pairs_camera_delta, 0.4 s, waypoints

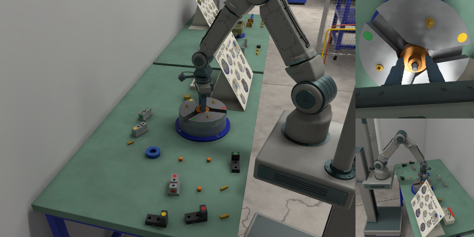R 108 -55 1414, 4 83 55, -13 -54 83, 40. Base. Camera 1679, -4 -84 -55

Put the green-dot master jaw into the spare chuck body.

position x=-31 y=-32 z=-9 rotation rx=-0.2 ry=-5.2 rz=-3.3 grip=+10
